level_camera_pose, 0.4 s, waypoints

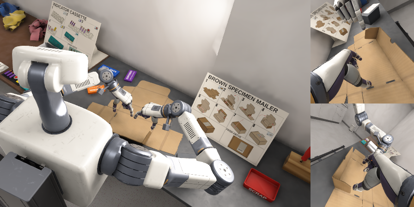R 11 999 810, -28 95 13, -88 -31 37, 55, tips 15 -1 125, 15 94 125, 6 44 74, -10 40 66, -22 39 59. L -99 1068 925, -4 99 -13, -96 0 28, 55, tips 15 1 125, 15 -94 126, 6 -43 74, -10 -40 66, -22 -40 59. Base. Camera 1134, 5 73 68, 100 -6 0
R503750452472595513412469537055t500500500i500500500m500500500r500500500l500500500 L475767481496599487404500528055t500500500i500500500m500500500r500500500l500500500 B500500500

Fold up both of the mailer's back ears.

R520757469488599511428484567033t500515484i501485483l501500499 L462765500509600500400509496033t501485484i501516483
